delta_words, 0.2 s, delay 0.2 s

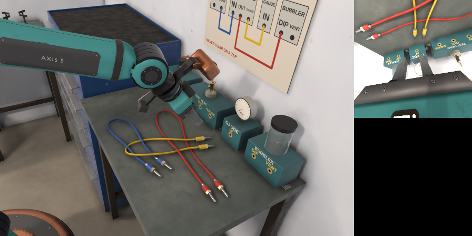R 69 452 620, 56 80 23, -39 0 92, 32. Camera 606, 2 59 80, 100 -4 0

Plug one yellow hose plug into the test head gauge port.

R right 2 down 79 away 64 tipaway 3 cw 5 tipright 7
